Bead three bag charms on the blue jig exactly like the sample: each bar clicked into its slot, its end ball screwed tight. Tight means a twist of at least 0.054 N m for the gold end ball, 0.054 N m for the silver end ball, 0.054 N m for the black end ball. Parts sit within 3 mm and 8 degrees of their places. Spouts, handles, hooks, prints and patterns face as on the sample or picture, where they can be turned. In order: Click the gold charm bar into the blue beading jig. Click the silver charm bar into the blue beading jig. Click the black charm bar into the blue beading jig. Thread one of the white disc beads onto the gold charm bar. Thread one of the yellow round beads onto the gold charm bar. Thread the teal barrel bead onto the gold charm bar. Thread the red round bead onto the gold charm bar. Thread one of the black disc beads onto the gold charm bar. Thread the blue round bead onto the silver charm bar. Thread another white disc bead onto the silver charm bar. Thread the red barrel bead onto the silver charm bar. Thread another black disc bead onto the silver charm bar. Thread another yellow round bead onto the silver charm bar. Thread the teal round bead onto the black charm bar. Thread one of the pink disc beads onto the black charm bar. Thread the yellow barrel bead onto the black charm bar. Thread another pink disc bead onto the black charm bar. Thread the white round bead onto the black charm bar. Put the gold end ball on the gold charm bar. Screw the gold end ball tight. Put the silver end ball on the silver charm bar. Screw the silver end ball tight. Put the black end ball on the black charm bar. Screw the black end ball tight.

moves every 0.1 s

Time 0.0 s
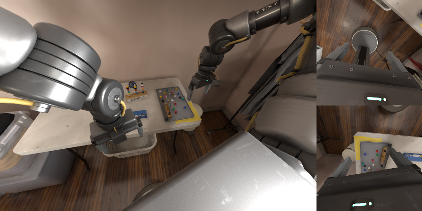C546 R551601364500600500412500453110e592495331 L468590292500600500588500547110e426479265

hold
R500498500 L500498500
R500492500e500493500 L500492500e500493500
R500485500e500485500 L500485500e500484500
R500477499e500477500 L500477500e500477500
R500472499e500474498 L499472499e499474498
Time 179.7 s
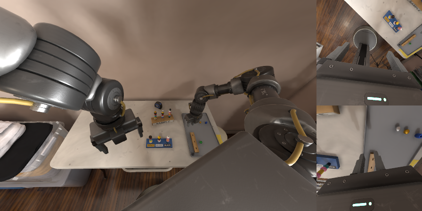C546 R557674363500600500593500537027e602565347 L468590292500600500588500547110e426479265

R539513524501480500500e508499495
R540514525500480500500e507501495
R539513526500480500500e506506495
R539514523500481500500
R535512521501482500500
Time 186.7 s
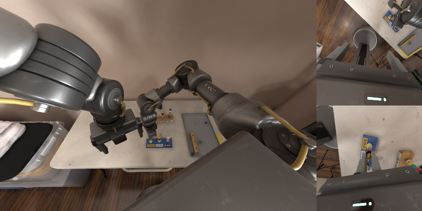C546 R484666336500600500458500591014e531565359 L468590292500600500588500547110e426479265

hold
hold
R500500500500522500500
R500500500500545500500
R500500500500559500500
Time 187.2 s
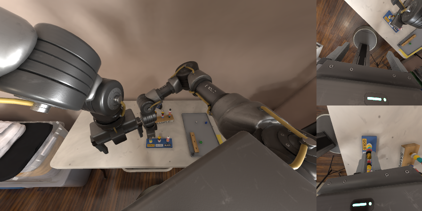C546 R484666336500600500484500599014e532567359 L468590292500600500588500547110e426479265

R500500500499560500500
R500500500499560500500
R500500500500560500500e503508499
R500500500500561500500e500504499
R500500499500561500500e498498500
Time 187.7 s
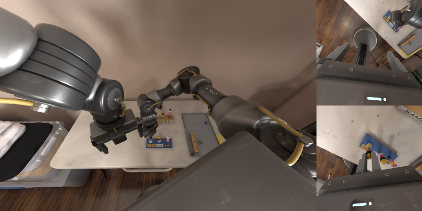C546 R484666336500600500575500566014e534571359 L468590292500600500588500547110e426479265

R500500499499561500500
R500500500500560500500e502503500
R500500500499560500500e499498500
R500500499500560500500
R500500499500561500500e501502500
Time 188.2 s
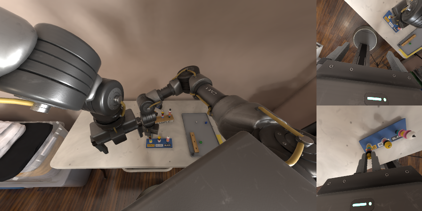C546 R484666336500600500598500480014e533571359 L468590292500600500588500547110e426479265

R500500500500561500500e499499500
R500500500500560500500e499495501
R500500500500560500500
R500500500500561500500e501501500
R500500500500561501500e500499500
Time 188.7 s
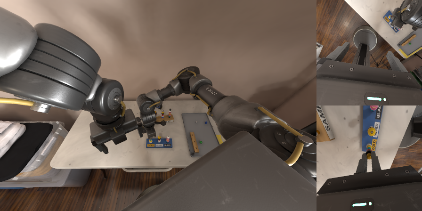C546 R484666336500600500534500406014e534571359 L468590292500600500588500547110e426479265

R500500500500560501500
R499500500500560500500
R499500500500561500500e504509499
R500500500500557500500e498498500
R500500500500538500500
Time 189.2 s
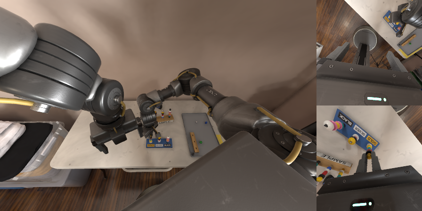C546 R484666336500600500431500428014e534573358 L468590292500600500588500547110e426479265

R500500500500516500500
hold
hold
R500500500500500500511
hold
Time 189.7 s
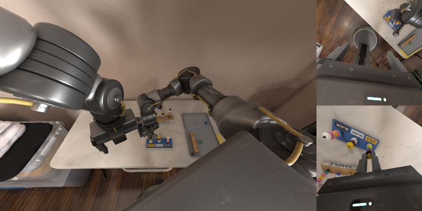C546 R484666336500600500421500439016e534572359 L468590292500600500588500547110e426479265

hold
hold
R500500500500497500500
R500500500500479500500e496494500
R500500500500458500500
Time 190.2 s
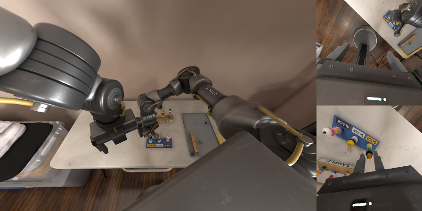C546 R484666336500600500433500426025e534571359 L468590292500600500588500547110e426479265

R500500500500445500500
R500500500500443500500e495489501
R499499499500442500500
R500499500500441500500
R500500500500442500500
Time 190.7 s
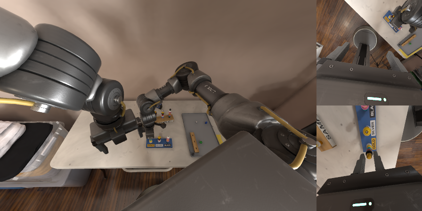C546 R484666336500600500514500401025e531566359 L468590292500600500588500547110e426479265

R500500500500443500500e495491500
R500500500500442500500
R500499500500442500500e493487500
R500500499500442500500
R500500500500442500500
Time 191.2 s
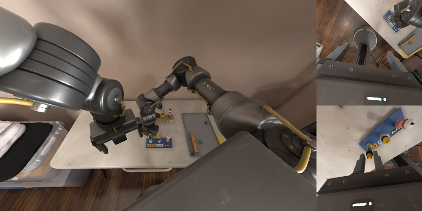C546 R484666336500600500590500457025e528561359 L468590292500600500588500547110e426479265

R500500499500442500500e493489499
R500500500500443500500
R500500500500442500500e499497500
R500500500500442500500
R500499500500442501500e504502501
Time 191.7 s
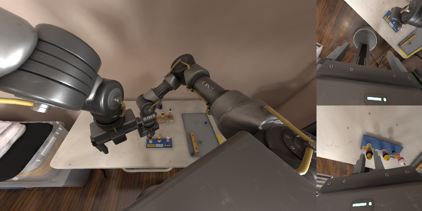C546 R484666336500600500586500550025e526559358 L468590292500600500588500547110e426479265

R500500500500441500500e503502501
R500500500500443500500
R500500500500443500500e501501500
R500500500500443500500
R500500500500442500500
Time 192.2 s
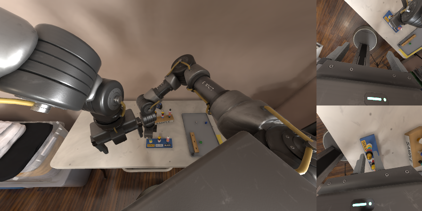C546 R484666336500600500496500600025e527559359 L468591292500600500588500547110e426479265

R501500500500441500500e500500500
R500499499500442500500
R500500499500442500500e500500500
R499499500500442500500e501502500
R500500500500442500500
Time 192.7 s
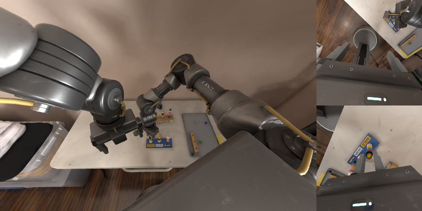C546 R484666336500600500420500560025e526558358 L468590292500600500588500547110e426479265

R500500500500446500500
R500500500500464500500
hold
hold
hold
R501500500500500500475
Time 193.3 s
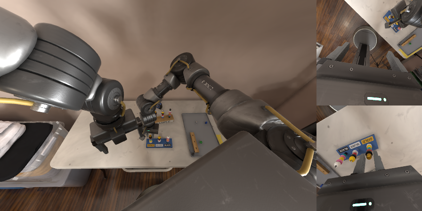C546 R484666336500600500401500513025e526557358 L468590292500600500588500547110e426479265

hold
hold
hold
hold
hold
R500500500500512500500
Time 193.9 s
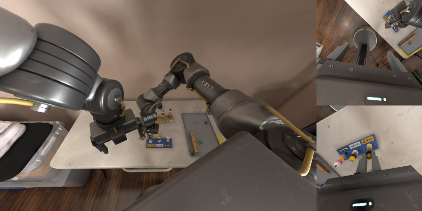C546 R484666336500600500401500513014e526557358 L468590292500600500588500547110e426479265

R500500500500533500500
R500500500500550500500
R500500500500556500500
R500500500500557500500
R500500500500557500500
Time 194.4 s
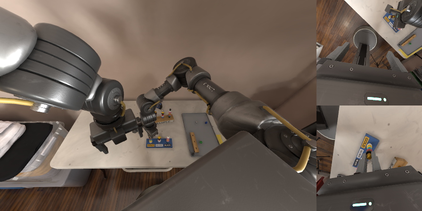C546 R484666336500600500436500577014e529562359 L468590292500600500588500547110e426479265

R500500500500558500500e504508500
R500500500500558500500
R500500500500557500500
R500500500500557500500
R500500500500557500500
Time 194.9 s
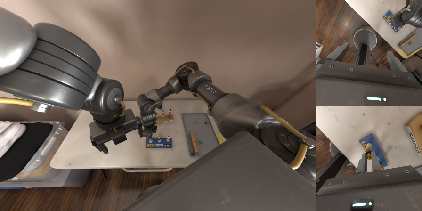C546 R484666336500600500528500596014e532566359 L468590292500600500588500547110e426479265

R500500500500557500500
R500500500500557500500e503508499
R500500500500558500500
R500500500500558500500
R500500500500558500500e500504499
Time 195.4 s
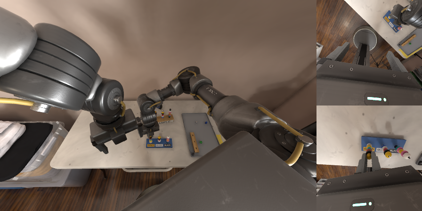C546 R484666336500600500595500531014e534571359 L468590292500600500588500547110e426479265

R500500500500557500500e497497500
R500500499500557500500
R500500499500558500500
R500500500500557500500e498497500
R500500500500557500500
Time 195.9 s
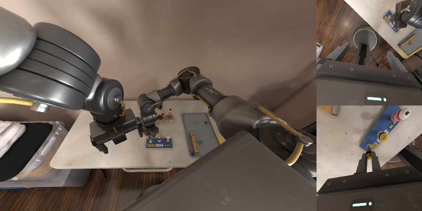C546 R484666336500600500573500432014e534572358 L468590292500600500588500547110e426479264

R500500500500558500500
R500500500500558500500e500500500
R500500500499558500500e497496500
R500500500500557500500
R500500500500558500500e502503500
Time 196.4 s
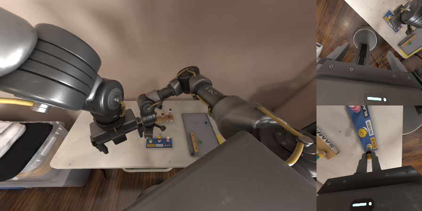C546 R484666336500600500484500401014e534571359 L468590292500600500588500547110e426479265

R500500500500558500500e499498500
R500500500500557500500
R500500500500546500500
R500500500500525500500
hold
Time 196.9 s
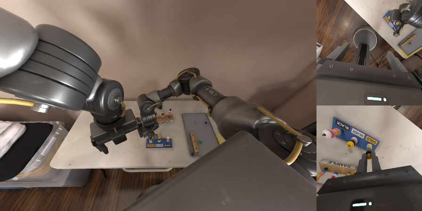C546 R484667336500600500424500435014e534573358 L468591292500600500588500547110e426479265

hold
hold
R500500500500500500511
hold
hold
hold
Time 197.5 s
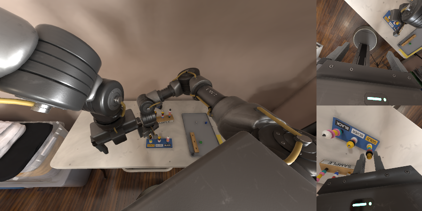C546 R484667336500600500423500436025e534573358 L468591292500600500588500547110e426479265

R499500500500488500500
R499500499500467500500e496493501
R500500500500450500500
R501500500500443500500
R500499500500442500500e496489501
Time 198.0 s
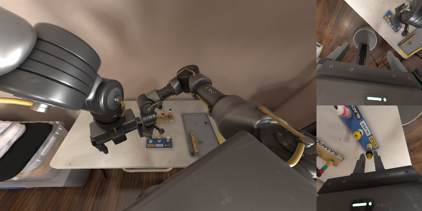C546 R484666336500600500479500402025e533570359 L468590292500600500588500547110e426479265

R500499499500442500500
R500500500500442500500
R500500500500442500500e493489500
R500500500500442500500
R500500500500442500500
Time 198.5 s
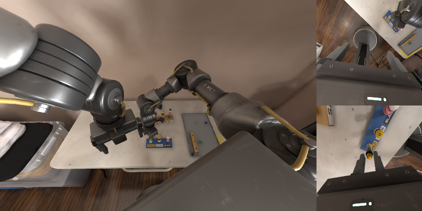C546 R484666336500600500570500428025e530565359 L468590292500600500588500547110e426479265

R500500500500442500500e494488500
R500500500500442500500
R500499500500442500500
R500500499500442500500
R500499500500443500500
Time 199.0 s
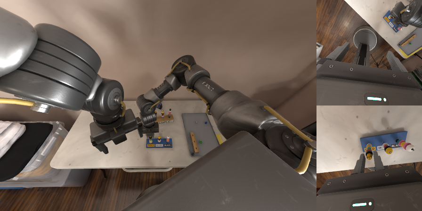C546 R484666336500600500598500518025e527560359 L468590292500600500588500547110e426479265

R500500499500443500500e499498500
R500500500500442500500
R500500500500442500500e501503500
R500500500500442500500
R500500500500442500500
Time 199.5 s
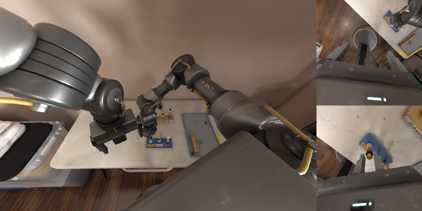C546 R484666336500600500539500592025e526559358 L468590292500600500588500547110e426479265

R500500500500442500500e500499500
R500499500500442500500e504503501
R501500500500442500500
R500500500500442500500e501503500
R500500500500442500500
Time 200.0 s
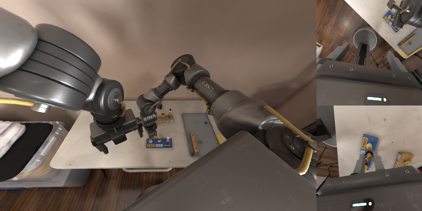C546 R484666336500600500445500584025e526559358 L468590292500600500588500547110e426479265

R499500499500443500500e500500500
R500500499500442500500e500500500
R500500499500442500500
R501500500500454500500
R500499500500475500500
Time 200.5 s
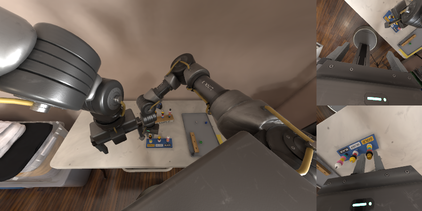C546 R484666336500600500401500516025e526558358 L468590292500600500588500547110e426479265

hold
R500500500500499500500
hold
hold
R500500500500500500475
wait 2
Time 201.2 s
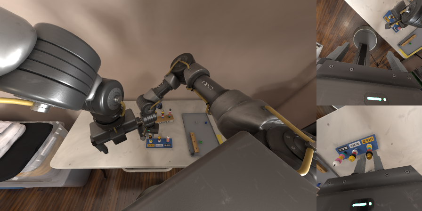C546 R484666336500600500400500508015e526558358 L468590292500600500588500547110e426479265

hold
hold
hold
R500500500500504500500
R500500500500522500500
R500500500500542500500
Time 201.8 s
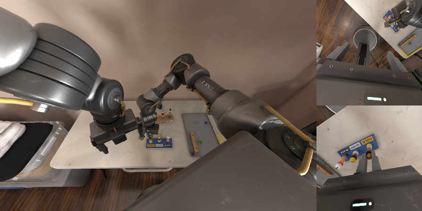C546 R484666336500600500402500518014e526558358 L468590292500600500588500547110e426479265

R500500500500554500500
R500500500500558500500
R500500500500559500500
R500500500500558500500
R500500500500557500500e505509500
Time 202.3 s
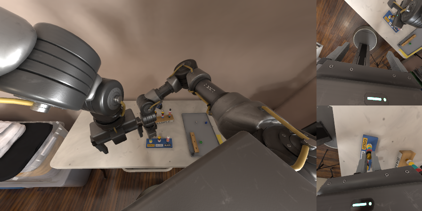C546 R484666336500600500467500594014e530564359 L468590292500600500588500547110e426479265

R500500500500558500500
R500500500500558500500
R500500500500558500500
R500500500500558500500
R500500500500557500500e505507500
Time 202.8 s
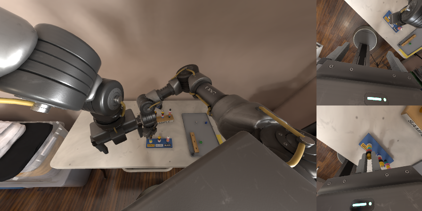C546 R484667336500600500560500580014e533569359 L468590292500600500588500547110e426479265

R500500500500558500500
R500500499500558500500
R500500499500558500500e502507499
R500500500500558500500e499499500
R500500500500558500500
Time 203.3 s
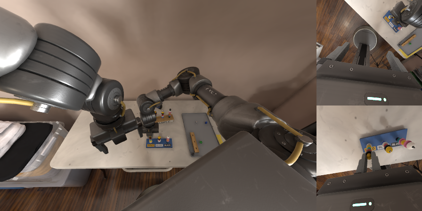C546 R484666336500600500600500503014e534572358 L468590292500600500588500547110e426479265

R500500499500557500500e501501500
R500500499500558500500e498497500
R500500500500558500500
R500500500500558500500e502503500
R500500500500559500500e499499500
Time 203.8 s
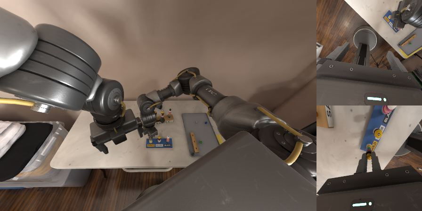C546 R484667336500600500559500419014e534572358 L468591292500600500588500547110e426479265

R500500500500558500500e498497500
R500500500500558500500
R500500500500558500500e501501500
R500500500500558500500e497497500
R500500500500558500500
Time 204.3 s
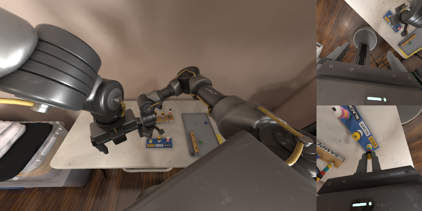C546 R484667336500600500466500406014e534571358 L468591292500600500588500547110e426479265

R500500500500555500500
R500500500500536500500
hold
hold
R500500500501500500500
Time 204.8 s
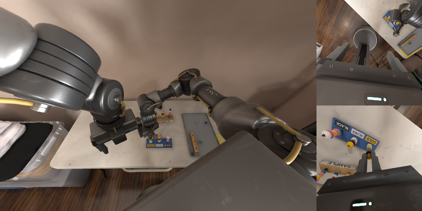C546 R484667336500600500424500436014e535574358 L468590292500600500588500547110e426479265

hold
R500500500500500500500
R500500500500500500511
hold
hold
